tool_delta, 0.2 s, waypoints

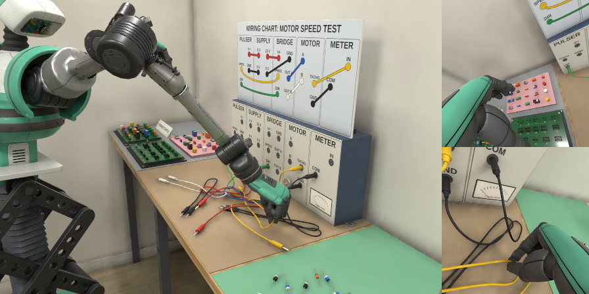R 131 475 857, 2 99 10, 97 1 -24, 0, tips 14 41 125, 17 50 125, 6 45 63, -10 43 56, -22 42 51. L -229 157 1366, 0 100 0, -70 0 -71, 96, tips 15 12 123, 21 -106 124, 4 -106 125, -13 -107 122, -28 -104 102. Base. Camera 510, 0 31 95, 100 1 0

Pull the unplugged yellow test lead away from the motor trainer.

R494503499500500502501t502519493i503483492m500499500r500500500l500500500 L500500500 B500500500
